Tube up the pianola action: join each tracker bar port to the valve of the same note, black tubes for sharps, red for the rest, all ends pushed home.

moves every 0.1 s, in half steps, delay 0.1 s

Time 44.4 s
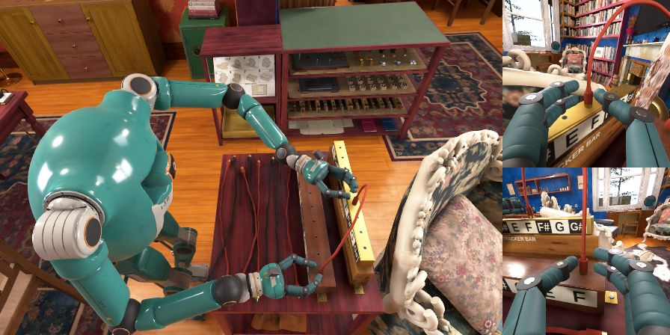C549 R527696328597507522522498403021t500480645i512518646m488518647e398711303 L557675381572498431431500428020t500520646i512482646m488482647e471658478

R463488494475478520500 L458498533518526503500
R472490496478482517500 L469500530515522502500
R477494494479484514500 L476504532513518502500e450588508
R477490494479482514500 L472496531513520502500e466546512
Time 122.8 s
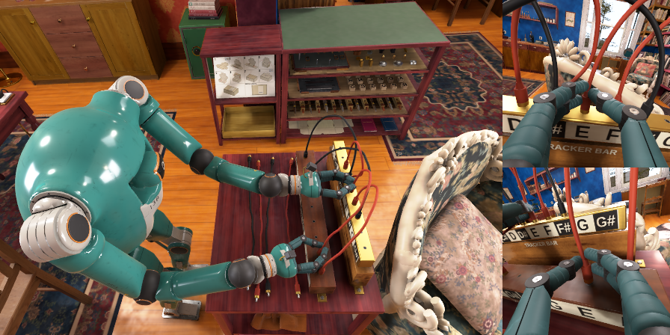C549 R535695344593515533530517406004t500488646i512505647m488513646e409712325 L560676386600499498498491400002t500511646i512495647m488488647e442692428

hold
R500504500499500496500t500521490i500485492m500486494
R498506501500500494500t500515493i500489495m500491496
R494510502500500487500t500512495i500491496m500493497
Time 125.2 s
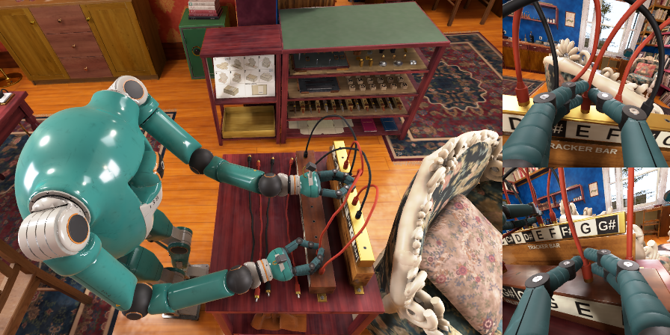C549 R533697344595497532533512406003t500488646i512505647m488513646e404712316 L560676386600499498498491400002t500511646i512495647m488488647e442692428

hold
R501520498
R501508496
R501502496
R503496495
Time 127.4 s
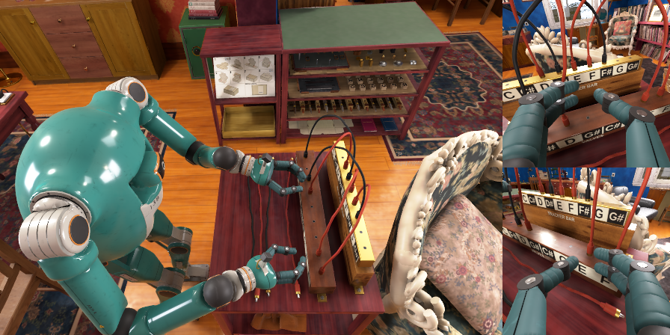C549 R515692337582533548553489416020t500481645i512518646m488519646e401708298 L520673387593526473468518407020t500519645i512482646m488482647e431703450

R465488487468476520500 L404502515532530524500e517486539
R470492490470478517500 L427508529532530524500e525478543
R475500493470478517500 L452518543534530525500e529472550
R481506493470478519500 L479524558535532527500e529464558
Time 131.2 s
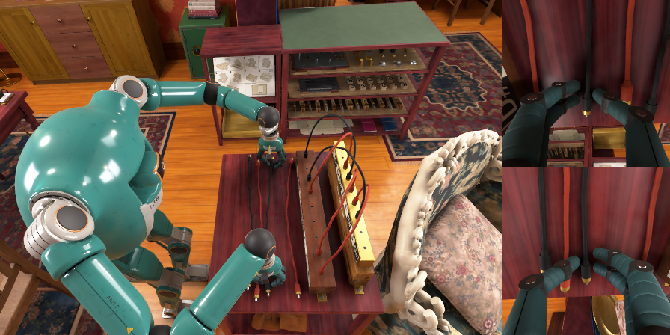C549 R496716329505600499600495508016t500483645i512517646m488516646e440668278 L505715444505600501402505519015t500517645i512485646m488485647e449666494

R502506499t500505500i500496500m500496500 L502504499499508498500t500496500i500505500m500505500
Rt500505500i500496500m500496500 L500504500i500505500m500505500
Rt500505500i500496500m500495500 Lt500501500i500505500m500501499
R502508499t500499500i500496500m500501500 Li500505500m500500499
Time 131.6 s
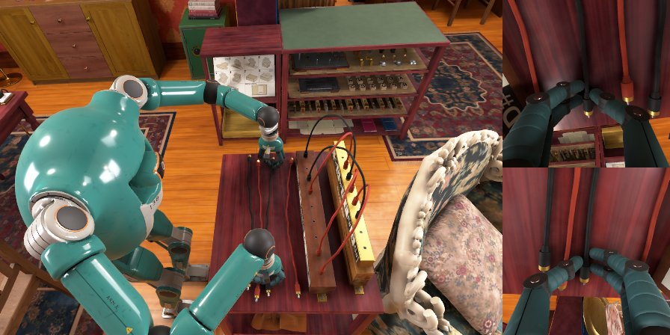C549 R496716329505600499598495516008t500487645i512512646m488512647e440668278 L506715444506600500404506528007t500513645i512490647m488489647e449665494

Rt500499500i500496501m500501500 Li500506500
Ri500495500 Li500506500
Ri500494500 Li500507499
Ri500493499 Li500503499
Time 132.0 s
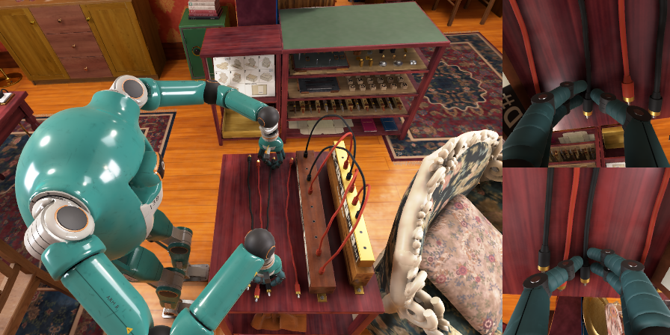C549 R496716329506600499598495517007t500487645i512509647m488513647e440668278 L506715443506600500404506528007t500515645i512493648m488488646e449665494

Ri500493499 Lt500491497i500508496m500507498
Rt500501500i500497499m500498500 Lt500483493i500514493m500513495
Rt500509497i500492496m500492497 Lt500478489i500518490m500517492
Rt500517492i500485492m500486494
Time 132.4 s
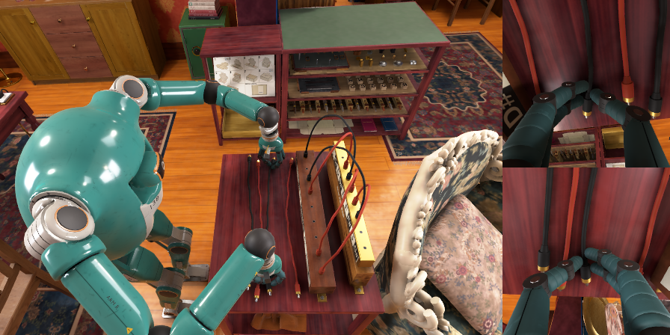C549 R496716329506600499598495516006t500486645i512506648m488513647e440668278 L506715443506600500404506528003t500514645i512495647m488490646e449665494

Rt500522489i500481490m500483492
hold
hold
hold
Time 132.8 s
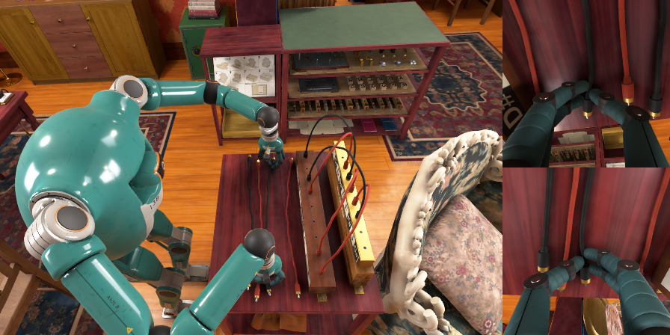C549 R496716329506600499598495516002t500488645i512505647m488510646e440668278 L506715443506600500404506528002t500513645i512495647m488491646e449666494

hold
hold
R499498498506500500500 L500496500494500502500
R500490500515500500500 L500488500487500504500
R503474503525500499500t500518491i500484492m500486494 L502474499474498505500t500482491i500516492m500513494
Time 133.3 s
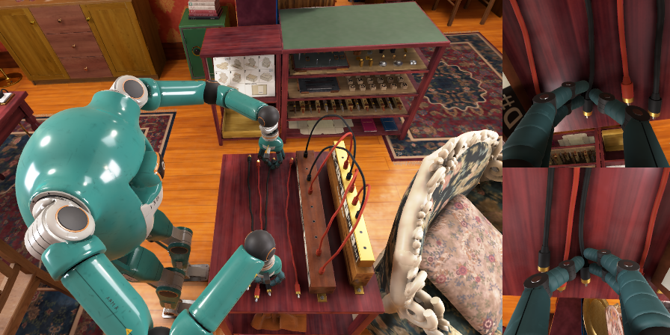C549 R496716329505600503599494516002t500489645i512505647m488510646e440668278 L506715443505600496404506528002t500513645i512495647m488491646e449666495

R504464507535502498500t500512495i500489495m500491497 L504466499464498506500t500488495i500511495m500509497
R503460512544504495500t500509496i500492496m500493497 L508462498454498507500t500491497i500509496m500506498
R506458515552506493500m500493497 L512460499448496507500
R509458518554508493500t500509496 L516458504445494505500
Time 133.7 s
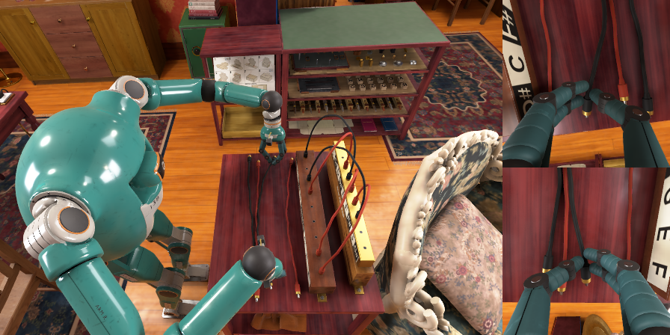C549 R497707332508595530599488512003t500488645i512505647m488511646e434669273 L507707442501595468403509524003t500513645i512495647m488490646e445666499

R512462519554510491500 L519460507445494505500m500507497
R514468525553512489500 L526462511447492503500
R517472530551516489500t500510496i500491496m500492497 L532462516449490502500
R521478538549522488500t500509496i500492496 L540460524451488502500
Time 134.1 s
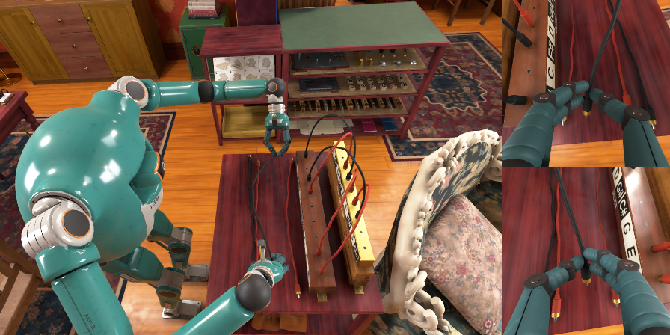C549 R500699338519574564598479497003t500488645i512505647m488511646e425675270 L512698443501575433402514514003t500513645i512495647m488490646e441669501

R525482545547526489500 L548460530452484501500
R527486550546528487500t500511496i500491496 L553458532454482501500
R528488554544530485500t500509496i500492496 L556458534456482500500t500489496i500510496m500508497
R529490556542534488500t500512495i500490495m500491496 L558458535459482502500t500490496i500509496
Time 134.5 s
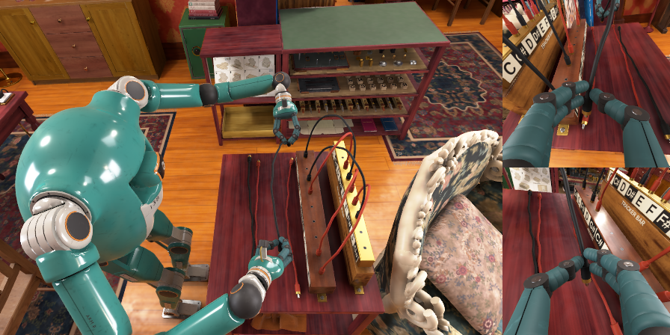C549 R506694349539546580592475470003t500488645i512505647m488511646e417688276 L523688450510546412401515497003t500513645i512495647m488490646e443671498

R531488558538538489500t500510496i500491496m500492497 L559456537461480501500t500489495i500510495
R530488560535542490500t500512495i500490495m500491496 L561454537465476502500t500490496i500510496
R529486562531544491500t500510496i500491496m500492497 L561452537470474503500
R529484564527546494500t500513494i500489495m500490496 L563450536473472502500
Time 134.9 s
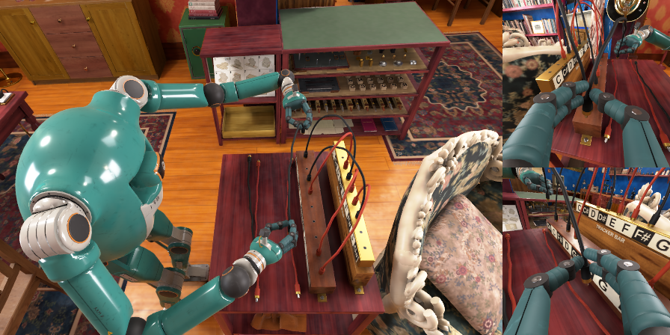C549 R514691362564520574577481439002t500488645i512505647m488511646e410701291 L536677457524520405403511478003t500513645i512495647m488490646e449667492

R531484562526546495500t500515493i500487494m500488495 L561452532475472501500
R530490552522544496500t500517492i500486493m500486494 L556462513480474502500
R527494536516538497500t500519491i500484492m500485494 L551472489484478503500
R524500518512528499500t500521489i500483491m500483492 L542484457488484501500
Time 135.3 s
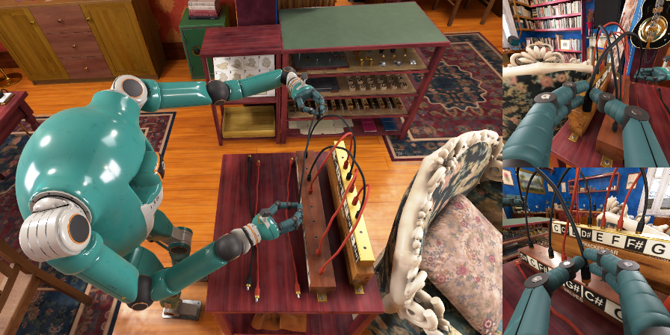C549 R521687374586505552552492415002t500489645i512505647m488511646e405713322 L549667462542504409409505458003t500513645i512496647m488490646e454662489

R521506502508520500500t500518491i500484492m500485494 L533494428490490501500
R519510488504514501500t500512495i500489495m500490496 L528506409494492502500e495540470
R518510482502510501500t500509496i500492496m500492497 L525510399496494501500e499536467
R520512482502510501500 L522512398496494501500e503530460
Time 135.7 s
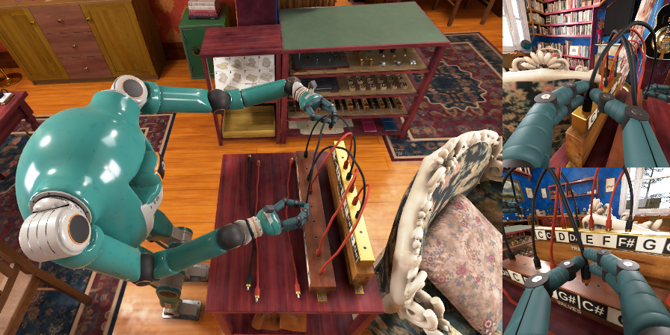C549 R526688373592502539539497408002t500489645i512505647m488511647e402713339 L557666446549499413413501451003t500513645i512496647m488490646e455668483

R521512486502508501500i500491496 L524514403496494501500e507524454
R520510490502506499500 L521514421
R519514494502506501500 L518516439500498500500
R516508499 L512508461500498500500
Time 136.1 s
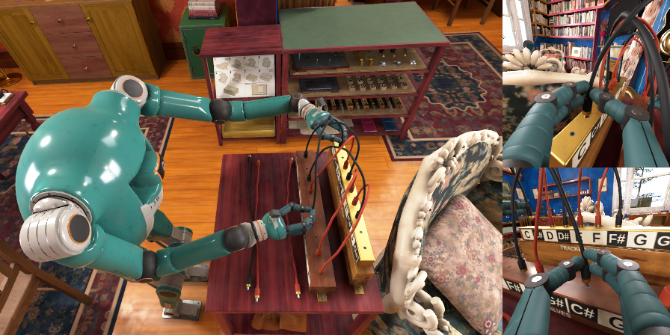C549 R530690370594502534534499406002t500488645i512505647m488511647e404712341 L561669427552497414414499448003t500513646i512496647m488490646e456673474

R511506503500502500500 L506508479500498500500
R506506500 L504506493
L501502498
hold
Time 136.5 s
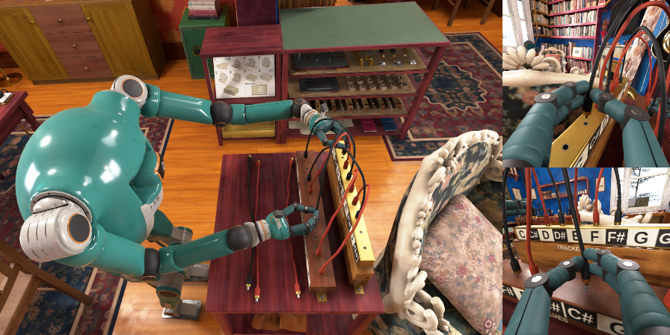C549 R532691371594502533533499406002t500488645i512505647m488511647e406711342 L563670423552497415415499448003t500513646i512496647m488490646e458673470

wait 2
R500504500504500499500 L501504504499500502500
R500508500506500498500 L500508506495500506500
R502512499505500496500 L501512504495500506500
R502514501507500496500 L501514502495500506500
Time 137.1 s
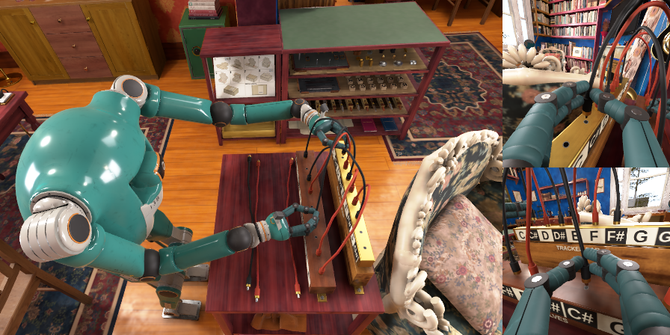C549 R533692370595501533533501405002t500488645i512505647m488511647e405712341 L563671424553497415415497448003t500513645i512496647m488490646e458673470

R502512501 L502512499
R505510503 L503510497
R505508503 L503506497
R502508501
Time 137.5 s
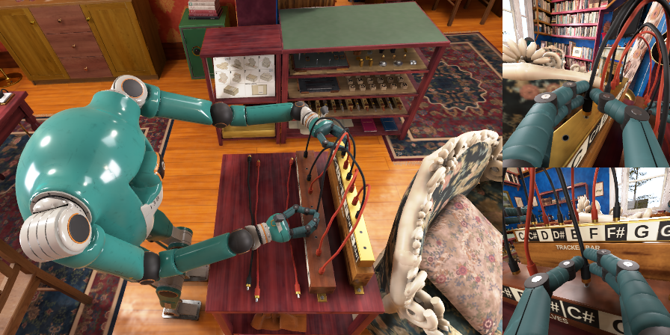C549 R533694371595498533533504406002t500488645i512505647m488511647e406712339 L563673423553496415415494448003t500513645i512496647m488490646e458673469

Rt500512495i500490495m500490496 L502504499
Rt500514493i500488494m500489495 Lt500487494i500511494m500510496
Rt500516492i500486493m500487494 Lt500485493i500513493m500512495
Rt500518491i500485492m500485494 Lt500483492i500515492m500513494
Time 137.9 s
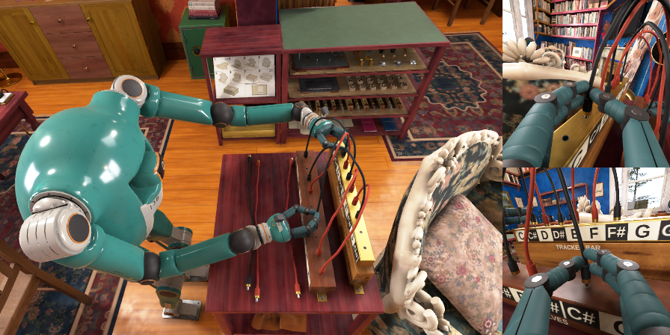C549 R533694371595497533533503406002t500489645i512505647m488511646e406712339 L563674423553496415415494448003t500513645i512496647m488490646e458673468

Rt500521489i500482490m500483492 Lt500480490i500517491m500516493
R500500500i500482491 Lt500478489i500518490m500517492
R500496500
R499496498 L500502500
R498498499t500515493i500487494m500487495
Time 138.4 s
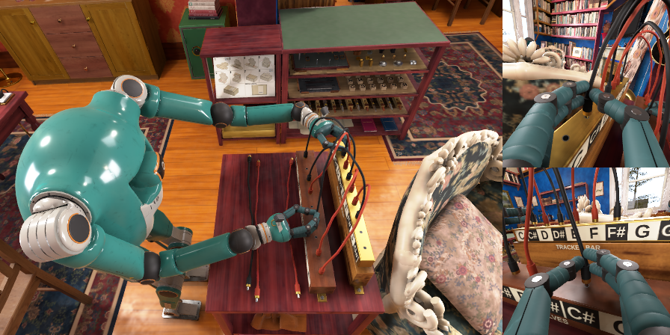C549 R533694371595498533533503406001t500489645i512504647m488511646e406712340 L564674423553496415415494448002t500513645i512496647m488491646e458673468

R498502501t500509496i500492496m500492497
R500506500
R500508500 L500506500
R500512500t500511495i500491495 L501510498
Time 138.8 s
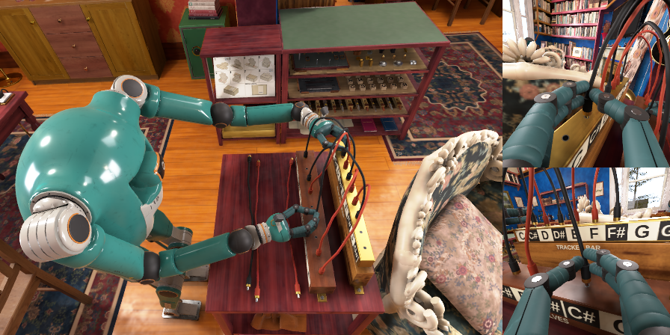C549 R533694371594498533533504406002t500488645i512504647m488511647e406712340 L563674423553496415415494448002t500513645i512496647m488491646e458673468

R500516500t500513494i500489495m500489496 L501514498
R502520499t500515493i500487494m500488495 L500518500
R501526498t500517492i500486493m500486494 L500524500
R501532498t500519490i500484491m500484493 L502532499
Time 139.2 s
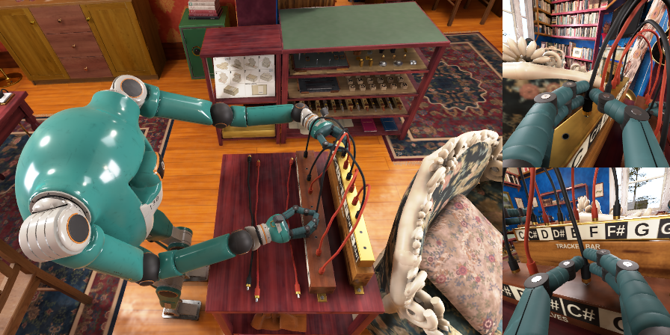C549 R533695371595497532533504406002t500488645i512504647m488511647e405712338 L563675423553496415415494448002t500513645i512496647m488491646e459673468

R503534497t500521489i500483490m500483492 L504534499
R506532498 L506532498
R503532497i500483491 L504532501
L503532503
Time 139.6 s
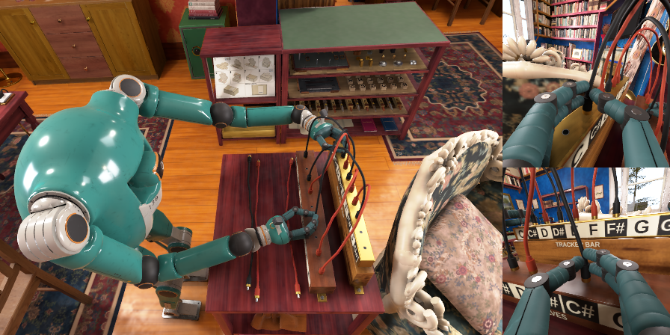C549 R533697370594495533533504406001t500489645i512504647m488510646e406712336 L563676423552494415415495448002t500513645i512496647m488491646e460671466

R503530497
R505528496 L504528501
R506518498 L504518501i500518490
R506508498 L504508501
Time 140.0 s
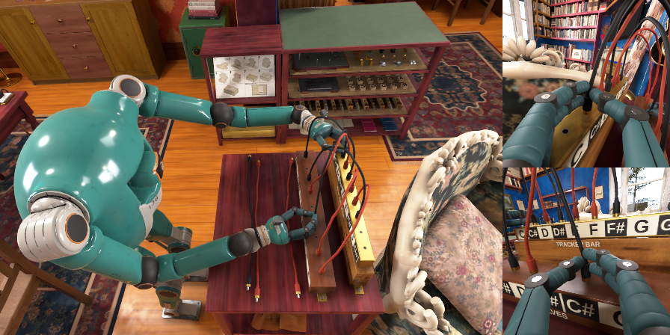C549 R532697370594495533533504406001t500489645i512504647m488510646e405712336 L563676423552494415415495448002t500513645i512496647m488491646e460672466

R506500498 L504500501
R504496499 L502496501
R504500499 L502500499
R504504499 L502504499
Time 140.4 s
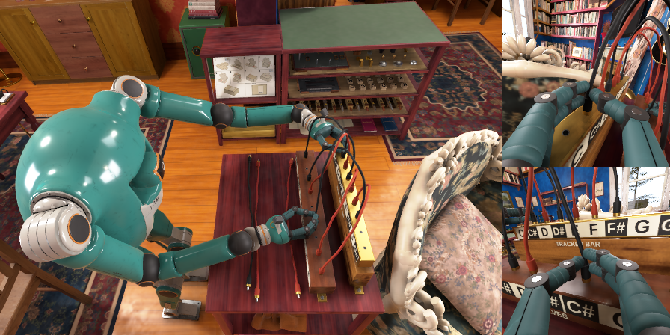C549 R533696371594498533533504406001t500489645i512504647m488510646e405713338 L563676423552496415415494448002t500513645i512496647m488491646e458674468

R502506499 L502506499
hold
hold
R502504499t500519490i500486492m500486493 L502504499t500481490i500515491m500514493
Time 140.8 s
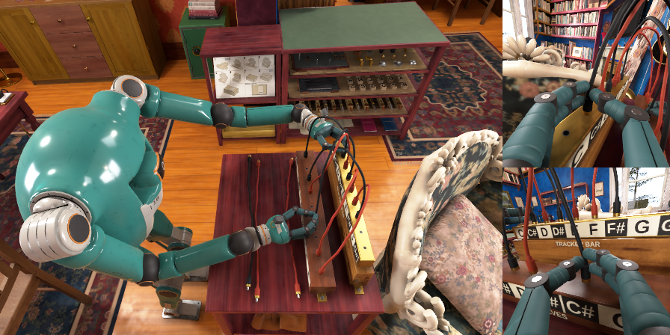C549 R533696371594497533533503406001t500489645i512504647m488510646e405712338 L564676423553496415415494448002t500513645i512496647m488491646e459673467

Rt500509496i500497497m500494497 L500504500t500490495i500504496m500505497
R495504497t500497499i500510499m500504499 L498504507t500502499i500491499m500495500
R488502493t500492500i500514500m500507500 L492504517t500506500i500486500m500491500
R476500490497498503500t500492501i500514501m500508501 L481502535507502502500t500507501i500486501m500491501
R470492490495496504500i500508501m500505501 L468496553513504502500t500505501i500492501m500494501
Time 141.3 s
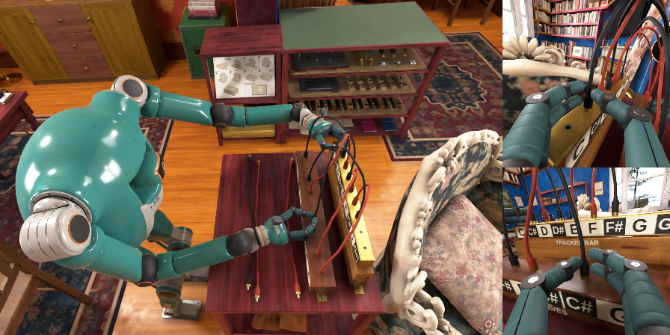C549 R531697369594498533533503406013t500484645i512513646m488515646e404713338 L562676426553497415415494448013t500516645i512487646m488486646e458674469

R466488489492496507500i500503500 L455492574520506505500
R463486488488494508500t500499500 L446494587525508507500
R464484485486492510500t500501500 L442492596531508508500e462474590
R467484487486490510500t500501500 L441494598535510506500
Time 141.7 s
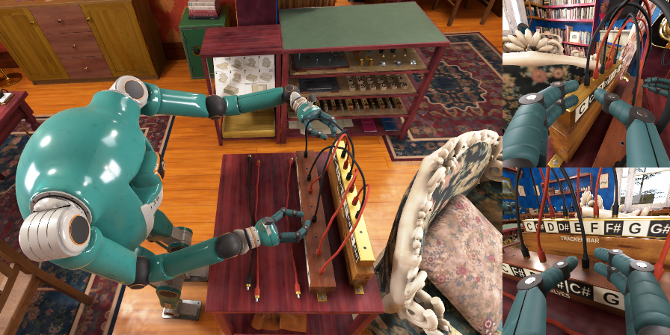C549 R523694367593506537537498407021t500480646i512518646m488518647e399714337 L552675442549514414413499451020t500520646i512482647m488482647e451675483

R467484487484488511500 L439494597536512508500t500499500
R468488484483488513500 L438498589536510510500
R469490478480486516500 L440502567538510508500
R469494473474484518500 L441512542538512508500
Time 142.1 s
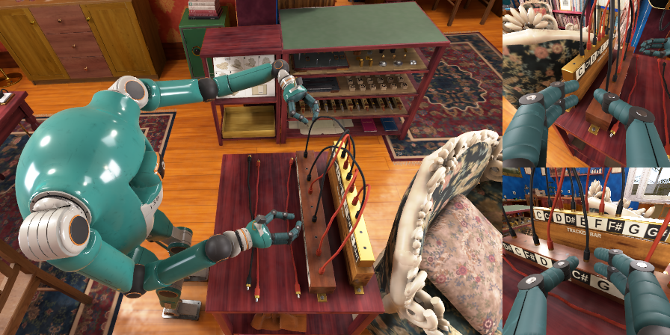C549 R516691364588519543545490411020t500481646i512518646m488518647e398714331 L538674462541540418410507458020t500519646i512482647m488482647e443667500

R470500463469480522500 L443524510538512510500
R471506456464476527500 L444528485538510510500
R470510453461472530500 L445534468540510509500
R470510453459472531500 L446536464541512511500
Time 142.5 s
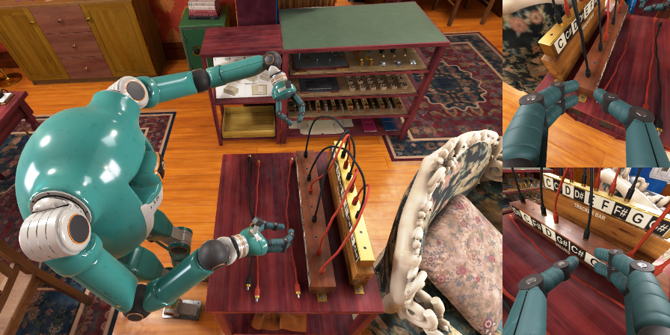C549 R509692355575545548561479424020t500481646i512519646m488518647e405712315 L526679463532565431406511468020t500519646i512482647m488482647e436662509

R468510453458472529500 L447536459541512511500
R470512453459472531500 L447536459540512509500
R470514453459472531500 L445538460540512509500
R470514453459474531500e551442439 L445538460538512510500
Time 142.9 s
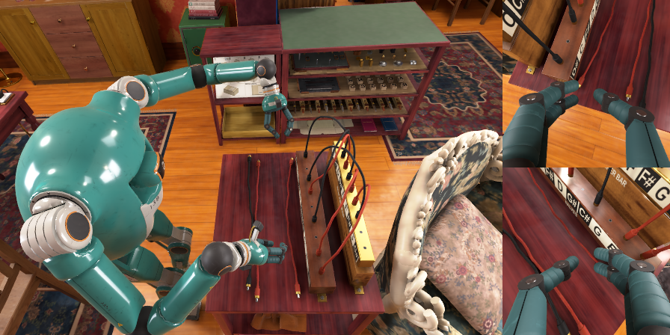C549 R501695344553574542580473446020t500481646i512519646m488518647e417702297 L513688455521585452403513480020t500519646i512482647m488482647e435658512

R468514455459472531500e548426428 L444536458538510510500
R471516456458472529500e545408420 L444538458541510511500
R473522458458474529500e539402426 L448542459538512510500
R474534460460474528500e534408444 L452550464536510508500
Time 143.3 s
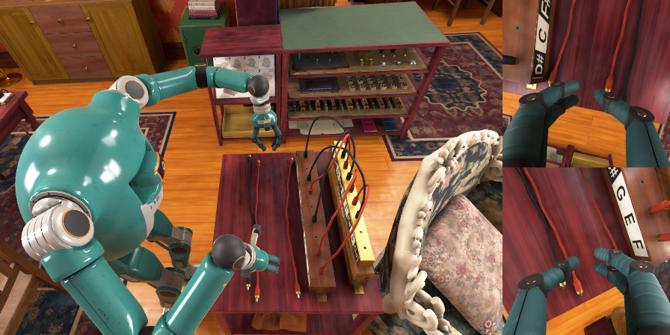C549 R494699334527593523594479472020t500481646i512519646m488518647e428686282 L501697447512597478401510491020t500519646i512482647m488482647e439656509

R478538467466476525500e529424464 L458548471531508508500
R481542476473482520500e525444480 L468546476525508507500
R487536485480488516500e518466491 L478536483516506504500
R493526490488492510500e512482499 L486524489509502502500
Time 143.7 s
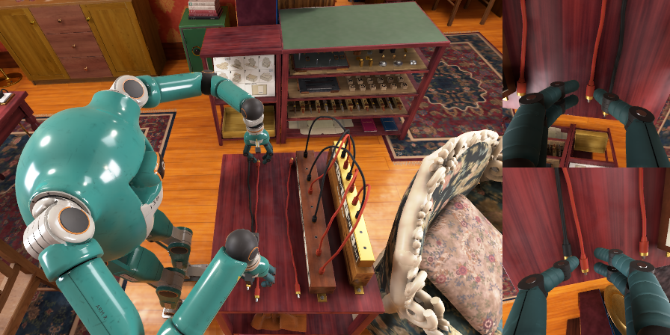C549 R489708326508600501599492490020t500481646i512519646m488518647e434669273 L493707441506600499400506499020t500519646i512482647m488482647e446659502

R496512495495496504500e504492499 L493512496
L498506499
hold
hold
hold
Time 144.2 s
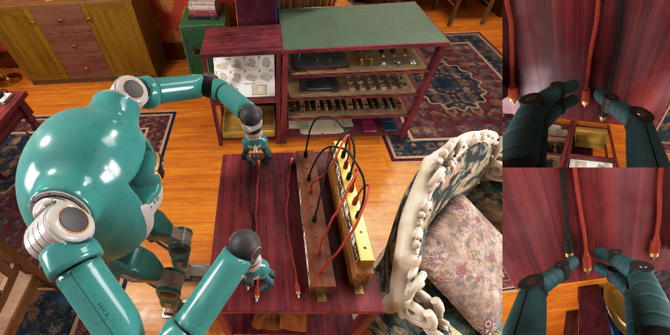C549 R488710325505600498600495493020t500481646i512519646m488518647e435667273 L491709440506600501400506499020t500519646i512482647m488482647e446661500

hold
R504508501500498500500 L502508501500502500500
R509516502500496500500 L504516501501506502500
R509522502 L502520501501506502500
R508524500500498500500 L502518499
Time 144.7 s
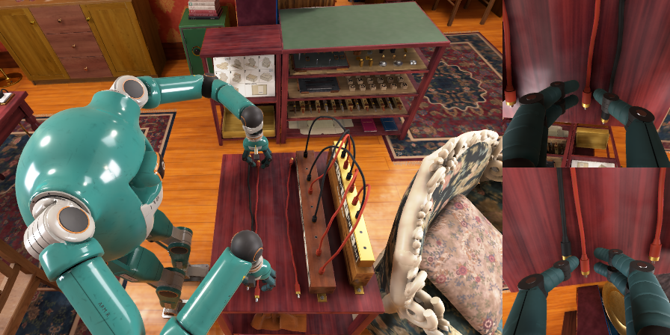C549 R489712325505600498600495494020t500481646i512519646m488518647e436668273 L492712440505600501400505502020t500519646i512482647m488482647e446661500

R506520500 L502516499499502498500
R506512500 L502514499
R504508501 L500512500
R502508499 L500510500
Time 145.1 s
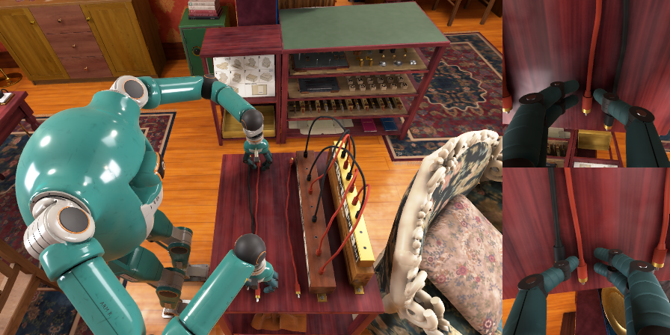C549 R490715325505600498600495495020t500481646i512519646m488518647e435669274 L492715440506600501400506503020t500519646i512482647m488482647e446663500

L500508500
L500506500t500501500
hold
Rt500499500
R502506499500498500500t500503500i500496500m500496500 L500504500500502500500t500497501i500504500m500505500
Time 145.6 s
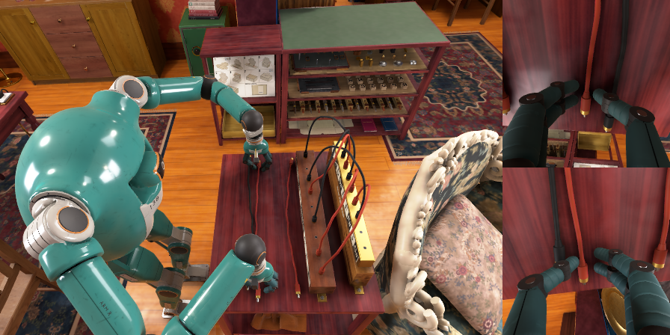C549 R490716325505600498600495495020t500481645i512519646m488518647e435669274 L492715440506600501400506503019t500518645i512482647m488482647e446663500

R498504501499484498500t500504500i500495500m500495500 L502502499500514500500i500505500
R496500501499474498500m500495500 L502502499500526500500t500496501i500505500m500505500
R496502501499480498500t500504500i500495500m500495500 L502504501502520499500t500495500i500505500m500506500
R500504500t500504501i500495500m500495500 L502506501t500494500i500505500m500505500
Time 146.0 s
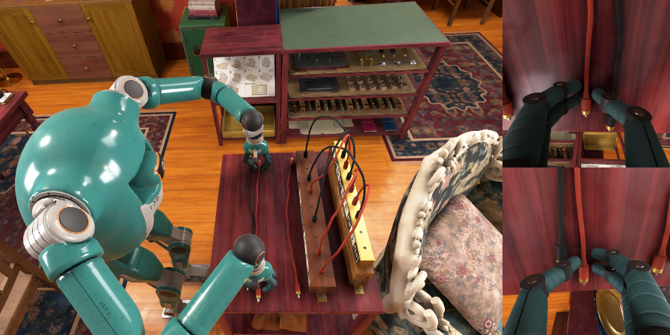C549 R490716325505600499600495505012t500485645i512515646m488514647e435669273 L492715440505600500401505513012t500516646i512486647m488486647e446663500

Ri500495500m500495500 Lt500495500i500505500m500506500
Rt500499500i500495500m500494500 Lt500499500i500506500m500500499
R502506499i500495500m500500499 Li500506499m500500499
Ri500495500m500500499 Li500507499
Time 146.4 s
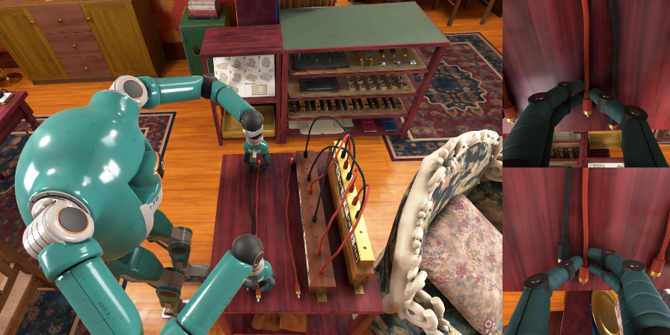C549 R489716326506600499599494509006t500486646i512509647m488510648e435668273 L492715440505600501402505516006t500513646i512491647m488488648e446662500

Ri500495500 Li500507499
Ri500494500
Ri500494500 Lt500494498i500505498m500504499
Rt500507497i500493496m500493497 Lt500486494i500511494m500511496
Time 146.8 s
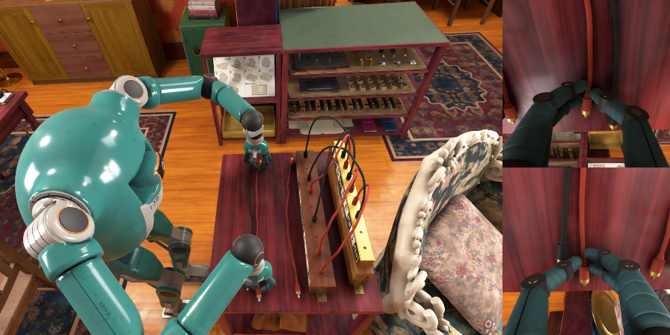C549 R490716326506600499599494509006t500485645i512505647m488511647e435668273 L492715440505600501402505516006t500514646i512494648m488488647e446662500

Rt500516494i500487493m500487495 Lt500478489i500517491m500517493
Rt500522489i500483490m500482492 Lt500476488i500518490m500517492
Lt500477488
Re503488497 L501506502
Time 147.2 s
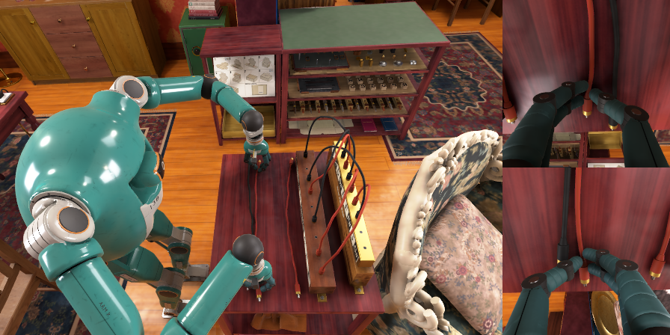C549 R490716326506600499599494509002t500487645i512503647m488509646e435668273 L492715440505600501401505516003t500513645i512495647m488491646e446663500

R500504500t500520490e511464486
Re514446483
Re514440483 L501506502500500500500
Re515440487
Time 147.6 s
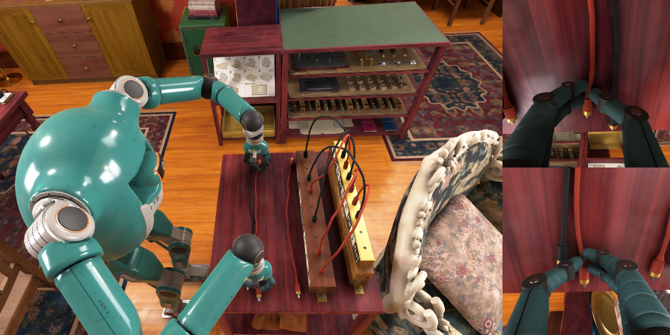C549 R490716326506600499599494509001t500487644i512503647m488508646e437662271 L492715440506600501402505516002t500512645i512495647m488491646e446663500

R500504500501498502500e516442491
Re515444496
R500502500500500500500e514444498
Re515446500
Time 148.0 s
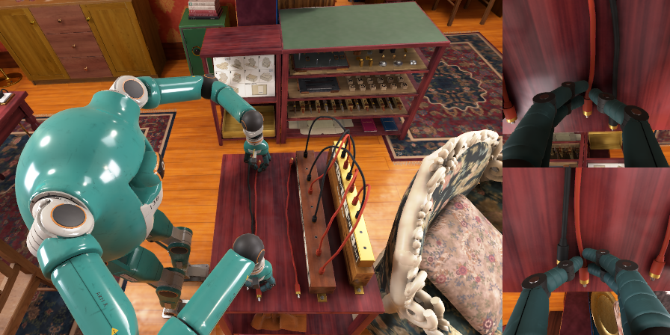C549 R490716326505600499599495509001t500487644i512503646m488508646e440649269 L492715440506600501402505517002t500512645i512495647m488491646e446663500

Re516448504
R501504502e514450506
Re515450510
Re514452513
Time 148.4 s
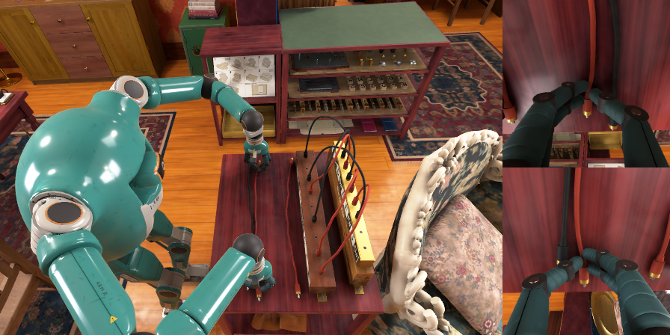C549 R490716325506600499599494509001t500487644i512503646m488508646e443637269 L492715440506600501402505517002t500512645i512495647m488491646e446663500

Re515454514
R501504502500498500500e515454516
Re516456518
Re514456521
